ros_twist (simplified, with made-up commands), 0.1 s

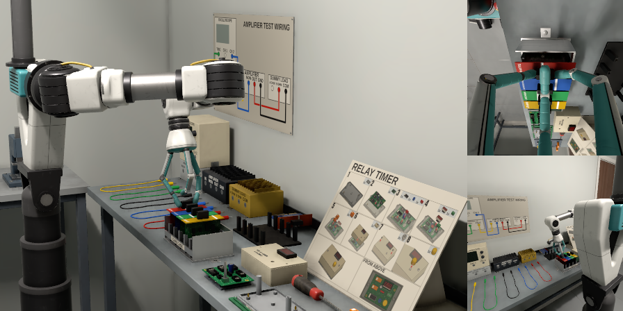R 377 -139 112, -2 -29 -96, 86 -50 14, 40, tips 0 -24 200, 20 14 200, 27 -16 165. Base. Camera -434 -2036 676, 44 87 -21, 89 -45 0

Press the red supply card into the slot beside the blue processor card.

twist: {linear: {x: 0.000, y: 0.000, z: 0.000}, angular: {x: 0.00, y: 0.00, z: 0.00}}
gripper: {position: 0.037}
thumb: {thumb_x: 0.000, thumb_y: -0.014, thumb_z: 0.008}
index: {index_x: 0.000, index_y: 0.000, index_z: 0.000}
middle: {middle_x: 0.000, middle_y: 0.000, middle_z: 0.000}
cmd_vel: {linear: {x: 0.000, y: 0.000}, angular: {z: 0.00}}
